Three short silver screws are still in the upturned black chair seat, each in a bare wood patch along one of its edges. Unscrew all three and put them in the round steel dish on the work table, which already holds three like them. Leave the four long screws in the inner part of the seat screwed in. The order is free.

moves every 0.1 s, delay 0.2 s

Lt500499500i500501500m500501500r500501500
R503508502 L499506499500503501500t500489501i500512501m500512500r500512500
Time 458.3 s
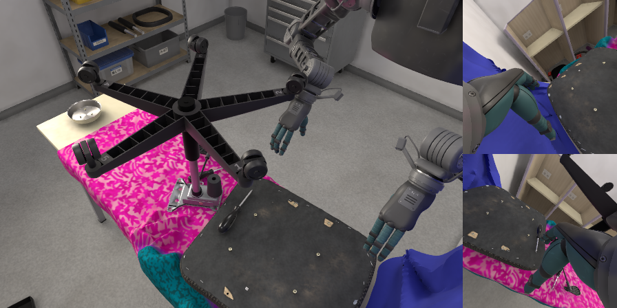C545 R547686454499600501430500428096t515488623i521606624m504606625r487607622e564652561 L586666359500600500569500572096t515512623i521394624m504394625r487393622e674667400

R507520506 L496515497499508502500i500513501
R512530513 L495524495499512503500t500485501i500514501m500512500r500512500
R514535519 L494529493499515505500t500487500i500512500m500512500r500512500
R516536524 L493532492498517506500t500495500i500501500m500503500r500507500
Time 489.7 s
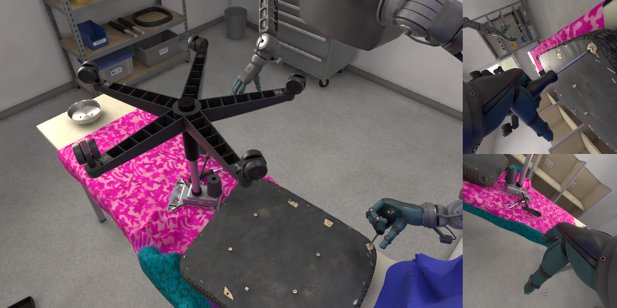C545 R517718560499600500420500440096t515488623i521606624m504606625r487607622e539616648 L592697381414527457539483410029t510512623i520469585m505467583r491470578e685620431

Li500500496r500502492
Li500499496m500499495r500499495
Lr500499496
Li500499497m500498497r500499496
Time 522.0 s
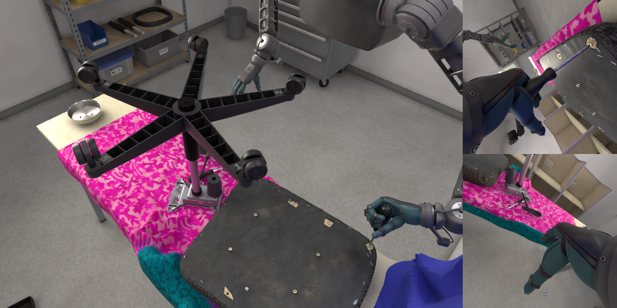C545 R517718560499600500420499440096t515488623i521606624m504606625r487607622e539616648 L591696383410521462533478408017t498500623i520469585m505467582r491470578e679643449

Li499501495m500502492r500502492
Li499500495r500502492
Li500500496m500500495r500500494
Li500499497m500499497r501500494
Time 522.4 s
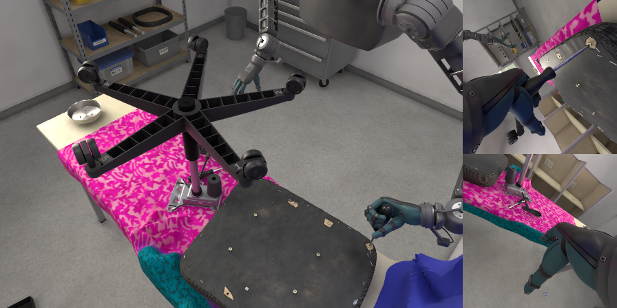C545 R517718560499600500420499440096t515488623i521606624m504606625r487607622e539616648 L591697383410522462534478408017t498500623i519469582m505468577r491471573e679643449

Li500499497m500498497
Li500499497m500498497r501499495
Li500499497m501498497
Li500499497
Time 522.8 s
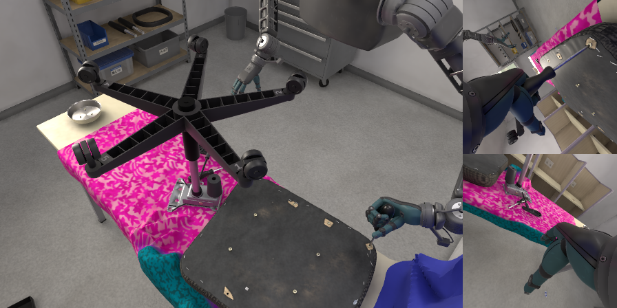C545 R517718560499600500420500440096t515488623i521606624m504606625r487607622e539616648 L591697383410522462534478408017t498500623i519468578m505468573r491472568e679643449

Li500498497m501498497
Lm500498497
hold
Li501499497
L500500499500497500500
L502501494500484500500
L505502490500471500500i500499498
L509502490500465500500
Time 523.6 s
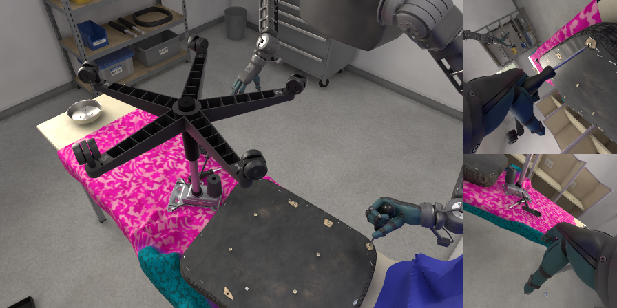C545 R517718560499600500420499440096t515488623i521606624m504606625r487607622e539616648 L591696382411522461535478409019t498500623i520466572m506467571r492471567e679643450

L511502489500464500500
L512503490500464500500
L513503492500464500500
L514503495500464501500
